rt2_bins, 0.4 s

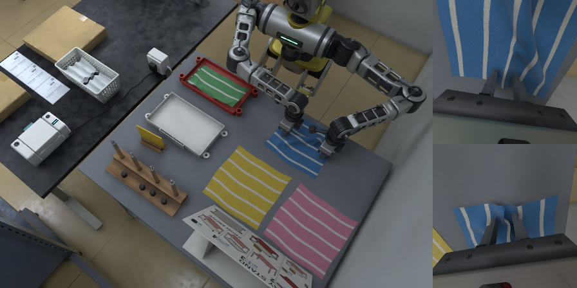R 384 168 19, 0 0 -100, -99 10 0, 31. L 394 340 18, 0 0 -100, -100 10 0, 31. Base. Camera 1106 288 1236, -38 -25 -89, -54 84 -1

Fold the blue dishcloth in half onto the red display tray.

0 128 128 121 128 128 128 183 128 128 122 128 128 128 183 128 128 128
